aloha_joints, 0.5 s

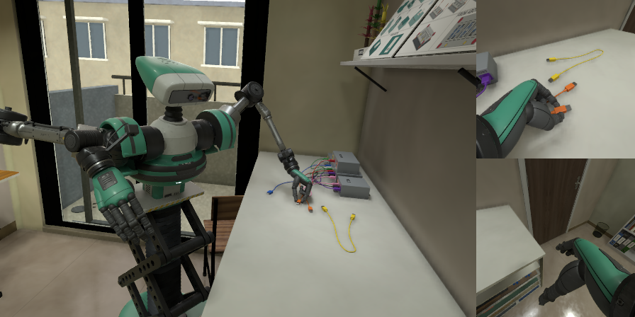R joints 63 117 -43 131 103 -47 53, 416 -336 215, 15 44 -88, 94 -34 -1, 96, tips 15 -12 123, 21 106 124, 4 106 125, -13 107 122, -28 104 102. L joints 31 127 -73 123 -129 -17 -93, 340 447 14, 22 -51 -83, -92 -39 0, 3, tips 17 -33 124, 16 -58 125, 6 -44 66, -10 -41 58, -21 -41 53. Torso joints 236. Base. Camera 1010 -661 568, -66 69 -29, 71 70 5
[0.533, 2.210, -1.282, 2.143, -2.259, -0.289, -1.616, 0.03, 0.017, -0.033, 0.124, 0.016, -0.058, 0.125, 0.006, -0.044, 0.066, -0.010, -0.041, 0.058, -0.021, -0.041, 0.053, 1.092, 2.039, -0.753, 2.290, 1.796, -0.817, 0.932, 1.00, 0.015, -0.012, 0.123, 0.021, 0.106, 0.124, 0.004, 0.106, 0.125, -0.013, 0.107, 0.122, -0.028, 0.104, 0.102, 0.236, 0.000, 0.000, 0.000]

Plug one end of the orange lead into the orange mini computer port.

[0.531, 2.242, -1.274, 2.163, -2.253, -0.291, -1.602, 0.00, 0.016, -0.039, 0.123, 0.017, -0.054, 0.124, 0.006, -0.044, 0.065, -0.011, -0.042, 0.057, -0.021, -0.041, 0.053, 1.093, 2.040, -0.755, 2.290, 1.798, -0.816, 0.930, 1.00, 0.015, -0.012, 0.123, 0.021, 0.106, 0.124, 0.004, 0.106, 0.125, -0.013, 0.107, 0.122, -0.028, 0.104, 0.102, 0.236, 0.000, 0.000, 0.000]
